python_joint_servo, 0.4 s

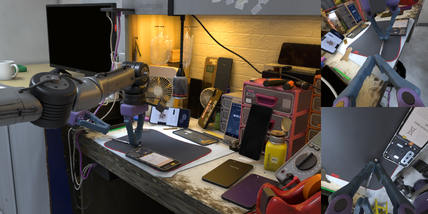R joints 86 -4 -67 21 66 -93 -85, 681 -103 23, 2 0 -100, -95 -33 -2, 0. L joints 71 32 -83 87 -116 20 11, 646 16 36, 58 -72 -39, -78 -63 0, 0. Torso joints 20. Camera 111 -882 386, 63 73 -26, 76 -65 2
right.servo_j([1.495, -0.078, -1.167, 0.369, 1.156, -1.625, -1.487])
right.gripper.move(0.000)
left.servo_j([1.247, 0.553, -1.448, 1.522, -2.023, 0.345, 0.196])
left.gripper.move(0.000)
torso.move(0.020)

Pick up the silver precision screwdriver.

right.servo_j([1.508, -0.087, -1.162, 0.362, 1.156, -1.635, -1.484])
